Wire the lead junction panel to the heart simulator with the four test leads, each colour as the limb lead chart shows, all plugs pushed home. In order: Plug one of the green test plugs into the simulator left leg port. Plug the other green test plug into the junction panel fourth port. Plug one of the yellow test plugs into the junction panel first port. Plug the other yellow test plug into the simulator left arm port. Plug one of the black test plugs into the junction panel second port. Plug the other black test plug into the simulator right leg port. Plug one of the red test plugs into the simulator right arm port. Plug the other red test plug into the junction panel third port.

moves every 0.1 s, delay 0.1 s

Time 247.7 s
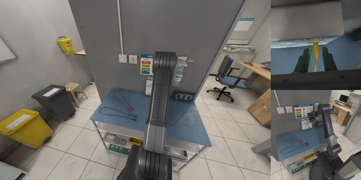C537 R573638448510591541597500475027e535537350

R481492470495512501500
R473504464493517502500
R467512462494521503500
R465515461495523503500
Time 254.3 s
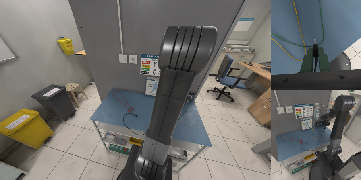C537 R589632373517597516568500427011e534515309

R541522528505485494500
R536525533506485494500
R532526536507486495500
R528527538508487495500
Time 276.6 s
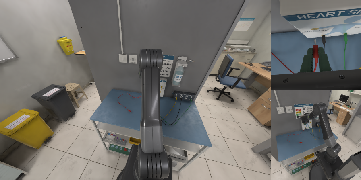C537 R540641451509591541597500477011e520537352

hold
hold
hold
hold
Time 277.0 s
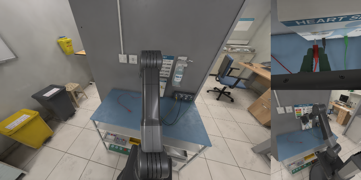C537 R540642452510591541597500477011e520537352

R502499503
R503499507
R503500508
R502500507500499500500
R502499506
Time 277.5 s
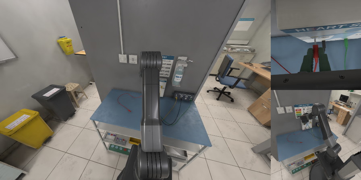C537 R541642455510591541597500477011e520539355

R502498506
R502499507
R502499508
R502499508
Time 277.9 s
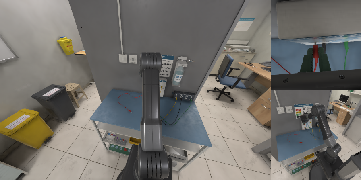C537 R542642457509591540597500478011e521541357

R502499509
hold
hold
R501499502
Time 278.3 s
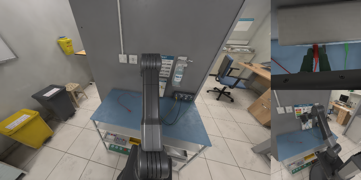C537 R542642459509591540597500478011e521541358

R500499499
hold
R500499499
R500499499
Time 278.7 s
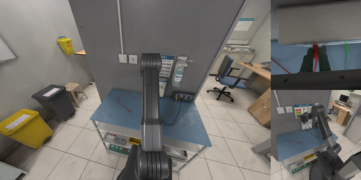C537 R542642458509591541597500478011e521541357

hold
R500499499500500500516
hold
hold
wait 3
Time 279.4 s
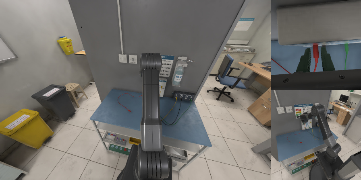C537 R542642458509591541597500478027e521541357

R500498498
R500494497
R499490494500501500500
R495485488500503500500
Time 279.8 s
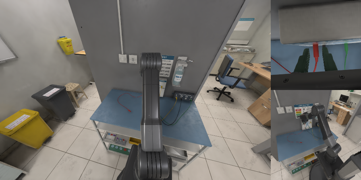C537 R542640457510591541597500477027e520539355

R490484482500507500500
R482491478501514500500
R476502475500520500500
R469507471500525500500
